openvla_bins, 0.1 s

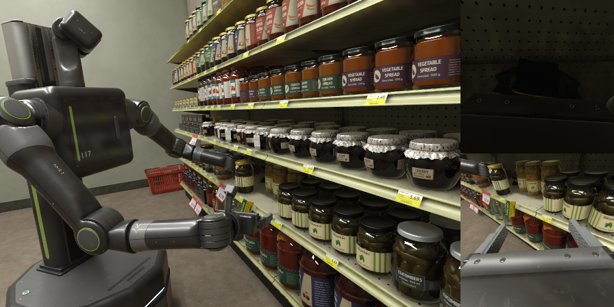R 55 178 818, 43 2 90, 90 0 -43, 110. L 203 89 1460, 95 20 26, 23 15 -96, 69. Camera 411, -8 -98 -17

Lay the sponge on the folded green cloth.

128 128 128 128 128 128 255 133 127 128 128 129 128 158
